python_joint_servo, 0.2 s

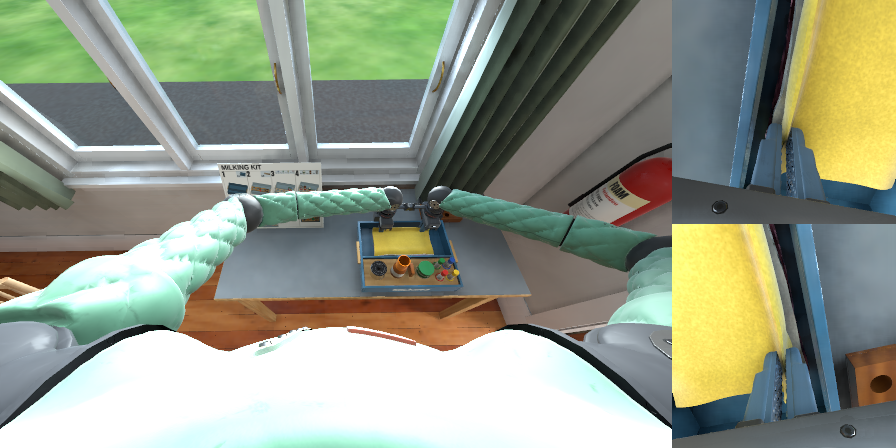R joints 43 58 -77 100 60 -68 -45, 644 -383 55, 0 0 -100, 100 0 0, 6. L joints 52 7 -90 81 53 -80 -13, 643 -202 55, 0 0 -100, -100 0 0, 6. Torso joints 885. Base. Head 0 57. Camera 134 -7 900, 53 0 -85, 0 -100 0
right.servo_j([0.750, 1.007, -1.349, 1.744, 1.039, -1.181, -0.780])
right.gripper.move(0.006)
left.servo_j([0.909, 0.124, -1.562, 1.419, 0.923, -1.401, -0.221])
left.gripper.move(0.006)
torso.move(0.885)
base.move(0.000, 0.000, 0.000)
head.move(-0.001, 0.999)

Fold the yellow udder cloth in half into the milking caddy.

right.servo_j([0.754, 1.006, -1.348, 1.743, 1.041, -1.185, -0.782])
right.gripper.move(0.007)
left.servo_j([0.911, 0.124, -1.561, 1.418, 0.925, -1.403, -0.222])
left.gripper.move(0.007)
head.move(0.000, 0.999)
